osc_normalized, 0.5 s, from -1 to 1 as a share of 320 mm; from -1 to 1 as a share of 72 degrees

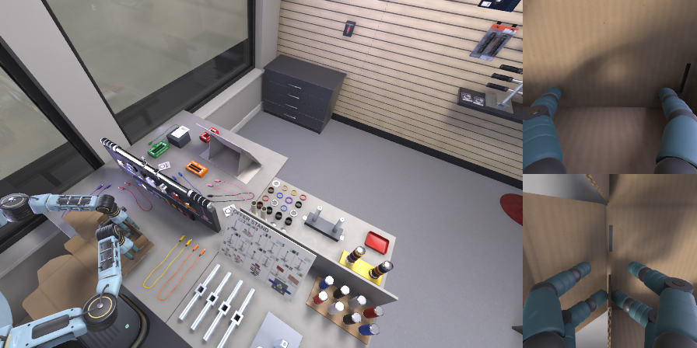R 464 -125 822, 0 0 -100, 0 100 0, 43, tips 19 -30 131, 19 30 131, -19 9 125, -19 -10 126. L 546 41 794, 0 0 -100, 1 100 0, 112, tips 19 67 131, 19 -67 131, -19 -66 131, -19 66 131. Base. Camera 481 -839 1930, 53 31 -79, 53 -85 3

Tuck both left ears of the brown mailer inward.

[-0.213, -0.032, 0.047, 0.002, 0.037, 0.000, 0.26, 0.000, 0.005, 0.000, 0.000, -0.004, 0.000, 0.000, 0.053, 0.017, 0.000, -0.051, 0.014, 0.000, 0.000, 0.000, 0.000, 0.000, 0.000, -0.82, -0.001, -0.004, 0.001, 0.000, 0.004, 0.003, 0.000, 0.000, 0.000, 0.000, 0.000, 0.000, 0.000, 0.000, 0.000]
